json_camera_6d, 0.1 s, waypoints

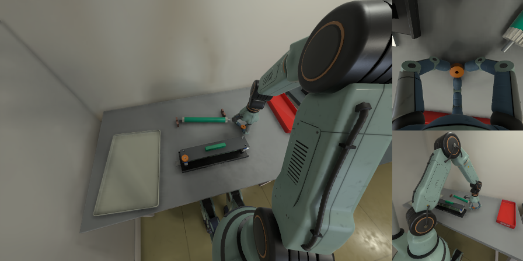R 256 -16 718, -1 56 83, 9 -83 56, 31, tips 0 -24 132, 20 11 132, -21 11 132. Base. Head -14 56. Camera 591, 0 -56 -83
{"arm": {"position": [0.256, -0.016, 0.718], "rotation": [-0.996, -0.079, 0.047, 0.092, -0.826, 0.556], "gripper": 0.031, "thumb": [0.000, -0.024, 0.132], "index": [0.020, 0.011, 0.132], "middle": [-0.021, 0.011, 0.132]}, "base": [0.000, 0.000, 0.000], "head": [-0.245, 0.978]}

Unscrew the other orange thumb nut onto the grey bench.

{"arm": {"position": [0.256, -0.019, 0.712], "rotation": [-0.996, -0.076, 0.044, 0.088, -0.826, 0.557], "gripper": 0.033, "thumb": [0.000, -0.024, 0.132], "index": [0.022, 0.012, 0.133], "middle": [-0.021, 0.012, 0.133]}, "base": [0.000, 0.000, 0.000], "head": [-0.241, 0.967]}
